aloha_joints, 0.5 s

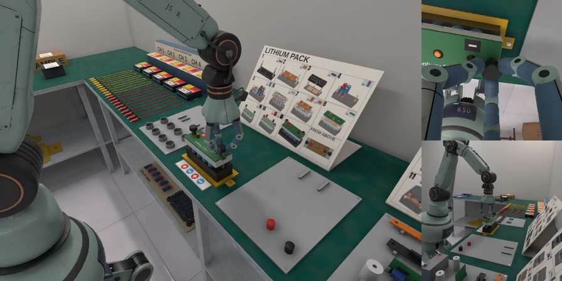R joints 12 9 111 3 49 98, 401 -87 111, 0 0 -100, -37 -93 0, 18, tips 0 -18 146, 15 8 146, -15 8 146. Torso joints 178. Base. Camera 73 -491 490, 48 67 -57, 79 -62 -5
[0.210, 0.157, 1.939, 0.047, 0.864, 1.710, 0.13, 0.000, -0.018, 0.146, 0.015, 0.008, 0.146, -0.015, 0.008, 0.146, 0.178, 0.000, 0.000, 0.000]

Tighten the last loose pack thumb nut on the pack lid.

[0.212, 0.158, 1.938, 0.052, 0.862, 2.836, 0.02, 0.000, -0.009, 0.142, 0.001, 0.003, 0.139, -0.002, 0.001, 0.139, 0.178, 0.000, 0.000, 0.000]
